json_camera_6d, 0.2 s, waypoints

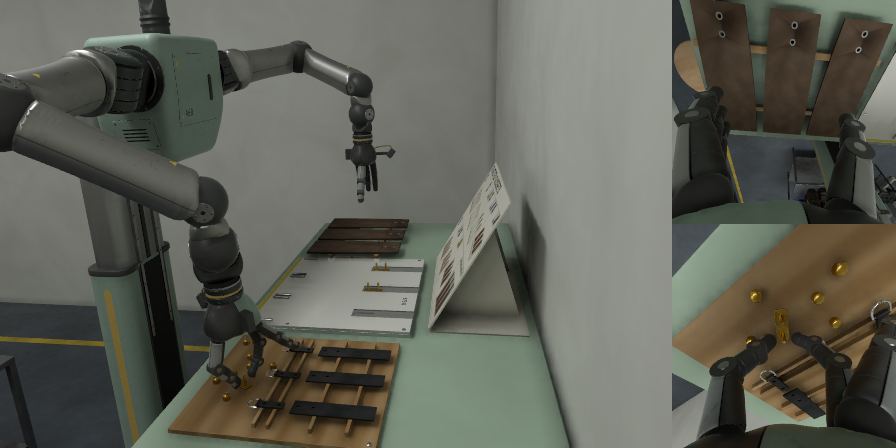R -156 252 896, 14 93 34, 68 -34 65, 16, tips 0 -18 145, 23 103 129, 0 16 147, -23 100 132. L 88 -99 1622, 5 96 27, -21 28 -94, 126, tips 0 76 145, 23 -74 147, 0 -74 147, -23 -74 147. Base. Camera 505, -6 -96 -28
{"right": {"position": [-0.156, 0.252, 0.896], "rotation": [-0.722, -0.142, 0.677, 0.678, -0.337, 0.653], "gripper": 0.016, "thumb": [0.000, -0.018, 0.145], "index": [0.023, 0.103, 0.129], "middle": [0.000, 0.016, 0.147], "ring": [-0.023, 0.100, 0.132]}, "left": {"position": [0.088, -0.099, 1.622], "rotation": [0.977, 0.006, -0.212, -0.205, 0.280, -0.938], "gripper": 0.126, "thumb": [0.000, 0.076, 0.145], "index": [0.023, -0.074, 0.147], "middle": [0.000, -0.074, 0.147], "ring": [-0.023, -0.074, 0.147]}, "base": [0.000, 0.000, 0.000]}

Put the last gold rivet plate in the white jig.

{"right": {"position": [-0.155, 0.254, 0.897], "rotation": [-0.720, -0.142, 0.679, 0.680, -0.337, 0.651], "gripper": 0.017, "thumb": [0.000, -0.018, 0.145], "index": [0.023, 0.102, 0.130], "middle": [0.000, 0.016, 0.147], "ring": [-0.023, 0.103, 0.128]}, "left": {"position": [0.088, -0.099, 1.622], "rotation": [0.977, 0.006, -0.212, -0.205, 0.280, -0.938], "gripper": 0.126, "thumb": [0.000, 0.076, 0.145], "index": [0.023, -0.074, 0.147], "middle": [0.000, -0.074, 0.147], "ring": [-0.023, -0.074, 0.147]}, "base": [0.000, 0.000, 0.000]}
